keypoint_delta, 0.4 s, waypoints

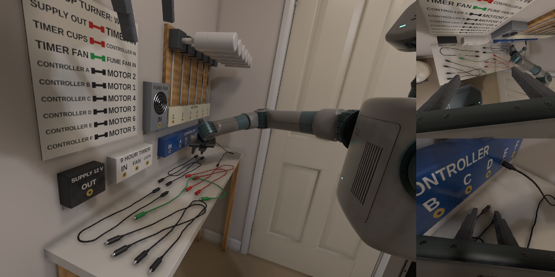R -25 351 1021, -15 65 74, 98 0 20, 40. L -123 -111 414, 0 85 52, 29 -50 81, 128. Base. Camera 403, 3 25 97, 99 -10 0

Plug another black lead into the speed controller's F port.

R488537525516476526501475517 L500500500 B500500500
